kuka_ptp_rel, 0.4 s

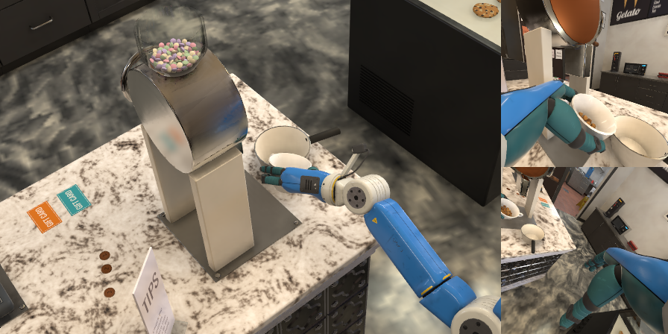R joints -7 125 23 111 108 -58 34, 510 -340 394, 0 0 -100, 100 0 0, 96, tips 15 -12 123, 21 106 124, 4 106 125. L joints 31 24 -23 93 4 -46 84, 731 96 142, 53 -58 -62, -83 -50 -25, 82, tips 14 1 124, 21 -101 126, 4 -90 125. Torso joints 729. Base. Camera 321 1018 1282, 32 -59 -74, -91 -40 -8

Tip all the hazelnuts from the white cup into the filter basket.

R: PTP_REL {A1 -0.03, A2 -0.04, A3 -0.02, A4 -0.06, A5 0.01, A6 0.02, A7 -0.08}
L: PTP_REL {A1 10.60, A2 -4.34, A3 -5.38, A4 -12.78, A5 -8.95, A6 -2.10, A7 -4.86}
L: GRIP(66.5)
L: SET_thumb({thumb_x 1.5, thumb_y -0.1, thumb_z -0.3})
L: SET_index({index_x 0.2, index_y -1.0, index_z -0.4})
